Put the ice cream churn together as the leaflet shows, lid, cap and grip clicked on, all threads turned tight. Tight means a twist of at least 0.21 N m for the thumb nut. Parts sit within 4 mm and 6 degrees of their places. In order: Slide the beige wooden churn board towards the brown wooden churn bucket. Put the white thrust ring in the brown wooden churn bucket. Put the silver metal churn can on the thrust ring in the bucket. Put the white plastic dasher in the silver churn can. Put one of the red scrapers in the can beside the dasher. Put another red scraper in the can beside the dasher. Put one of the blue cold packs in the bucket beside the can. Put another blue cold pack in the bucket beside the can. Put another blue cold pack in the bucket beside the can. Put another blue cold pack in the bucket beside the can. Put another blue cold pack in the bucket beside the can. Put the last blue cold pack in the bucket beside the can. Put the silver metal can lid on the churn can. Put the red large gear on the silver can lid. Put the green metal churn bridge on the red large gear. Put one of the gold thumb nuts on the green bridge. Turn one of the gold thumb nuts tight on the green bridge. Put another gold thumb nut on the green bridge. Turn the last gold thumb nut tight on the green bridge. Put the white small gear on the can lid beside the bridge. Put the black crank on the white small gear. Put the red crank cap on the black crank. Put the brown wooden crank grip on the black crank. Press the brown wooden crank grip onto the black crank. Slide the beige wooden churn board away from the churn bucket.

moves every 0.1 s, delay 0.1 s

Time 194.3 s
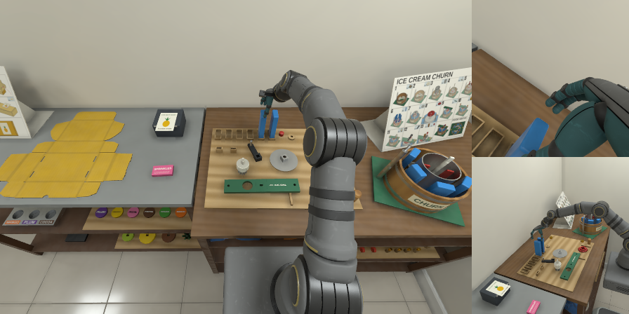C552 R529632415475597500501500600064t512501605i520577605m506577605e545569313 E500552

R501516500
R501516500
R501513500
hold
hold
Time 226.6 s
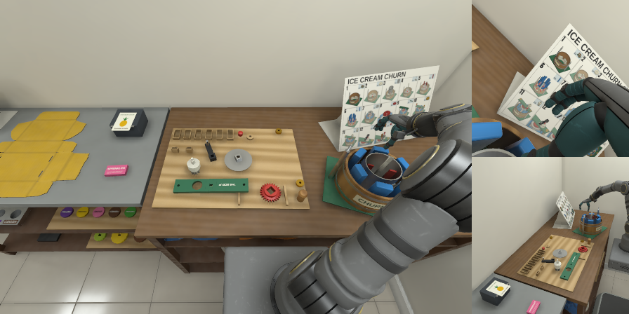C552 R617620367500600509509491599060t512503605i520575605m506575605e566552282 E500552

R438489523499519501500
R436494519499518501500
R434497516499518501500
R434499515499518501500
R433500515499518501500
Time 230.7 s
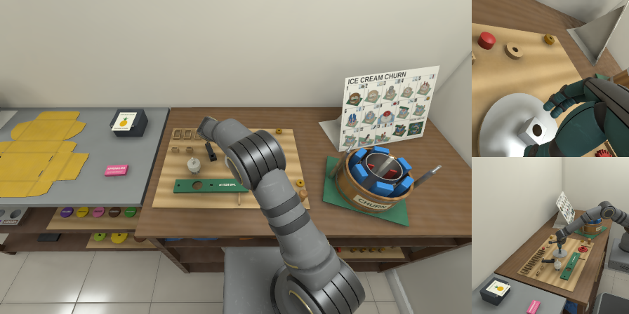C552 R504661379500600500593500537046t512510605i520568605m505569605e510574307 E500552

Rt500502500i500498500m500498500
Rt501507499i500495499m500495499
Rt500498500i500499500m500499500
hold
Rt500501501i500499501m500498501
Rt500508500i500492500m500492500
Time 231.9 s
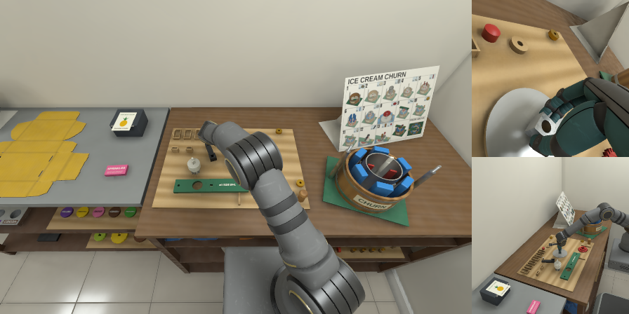C552 R504665379500600500593500537021t513523604i520556605m506556605e510575307 E500552

R501498500t502519494i499490497m499491497
R501494500i499489497m500490497
R501489500
R501485500
R501484500
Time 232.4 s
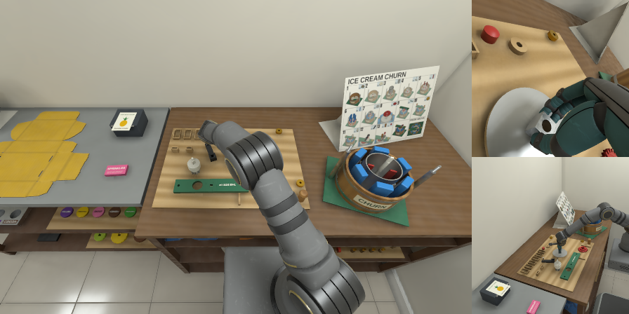C552 R504663379500600500593500537019t513524604i520556605m505556605e510575307 E500552

R501487500
hold
hold
hold
R507490498500501500500
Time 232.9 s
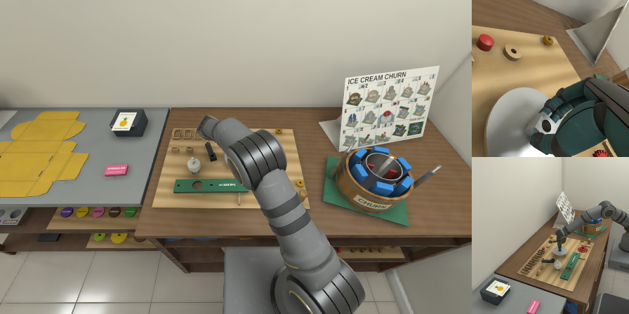C552 R504659379500600500593500537019t513524604i521556605m506556605e511572306 E500552

R514480496500502500500
R525465493500504500500e518475489
R533454491500506500500
R538447490500507500500
R539446490500507500500
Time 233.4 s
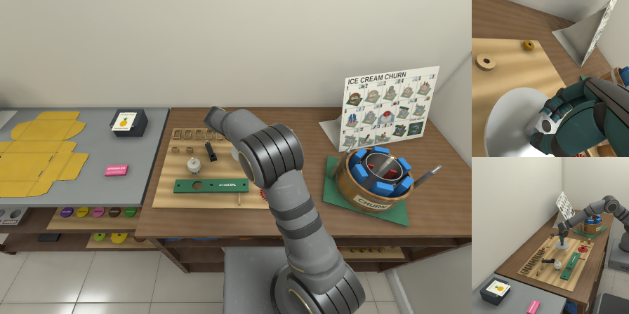C552 R513647377500600500595500532019t513524604i521555605m506556605e516565303 E500552

R539446490500507500500
R539446490499507500500
R539446489499507499500
R540447489499507499500
R544451489500507499500
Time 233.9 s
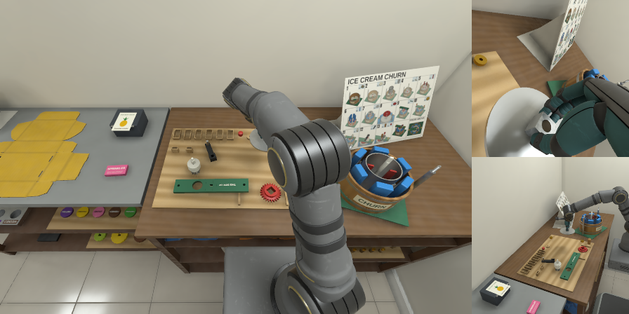C552 R527626373499600500597501523019t513524604i521555605m506556605e525554293 E500552

R549458488500508500500
R555471486499510500500
R560484484499511500500
R563494483499511500500
R565497484500511499500
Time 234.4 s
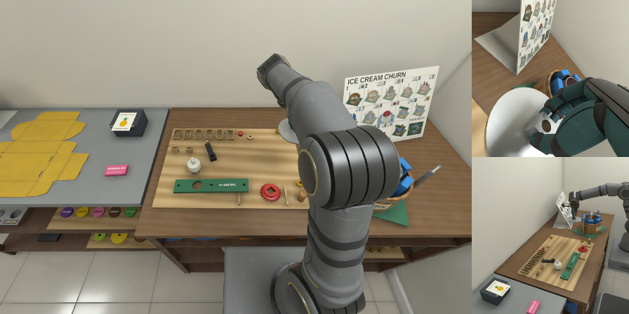C552 R552610367500600500600500509019t513524604i521555605m506556605e533549286 E500552

R565499484500512499500
R565499484500512499500
R565500483499512500500
R565500483499511500500
R565500483500511500500
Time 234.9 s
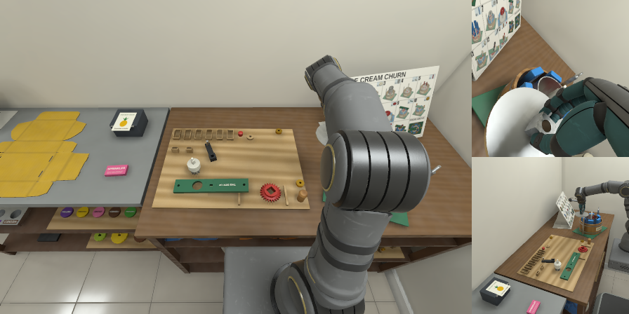C552 R580610359500600499600500491019t513524604i521555605m506556605e539548284 E500552

R564499484500511499500
R564499483500511499500
R564499483500511499500
R564501483500511499500
R560504485500511500500
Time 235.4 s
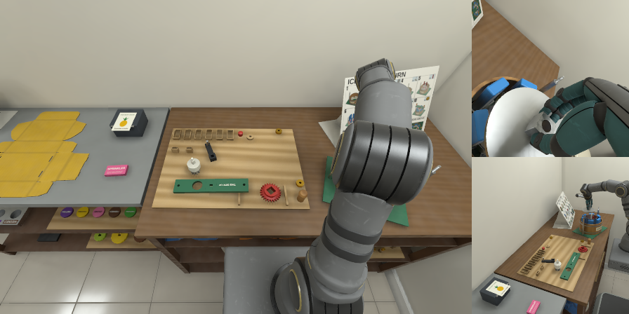C552 R605610353500600499597500476019t513524604i521555605m506556605e544549288 E500552

R542513490
R522520495500504500500
R506517498500501499500
hold
hold
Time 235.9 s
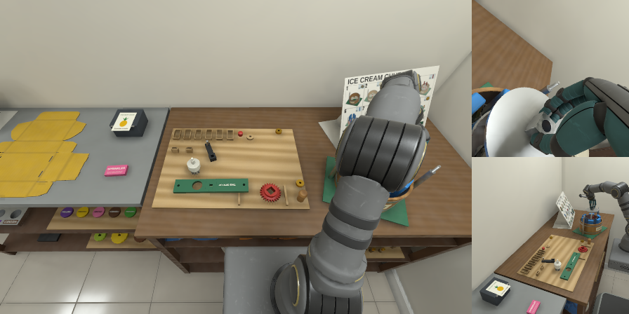C552 R621616348500600498594500466019t513524604i521555605m506556605e549553294 E500552

hold
Ri498490497m499490495
hold
R499500501
hold
hold
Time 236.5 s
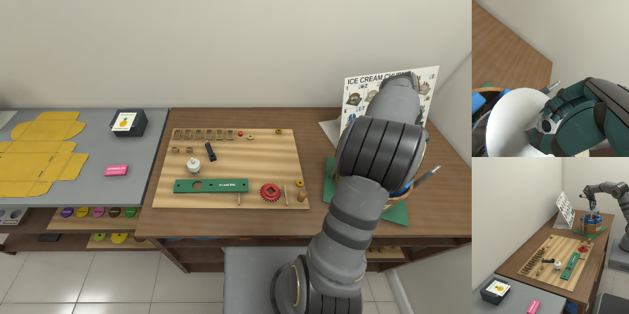C552 R621616348500600498594499466019t513524604i520556605m505555604e549553294 E500552

hold
hold
R500501500501499500500
R500503500501497500500
R500505500
R500505500
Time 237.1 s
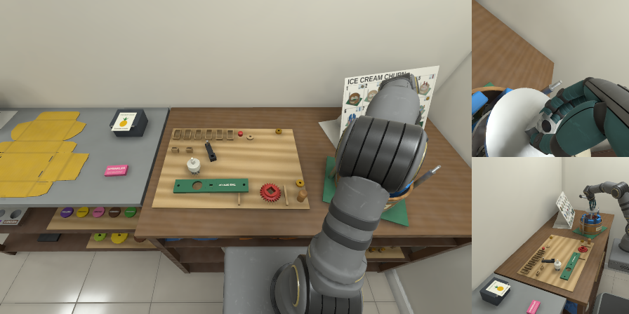C552 R621617349500600499595499468019t513524604i520556605m505555604e549553294 E500552

R500506500
R500505500
R500505500t500519493m500491496
R500505500
R500506500
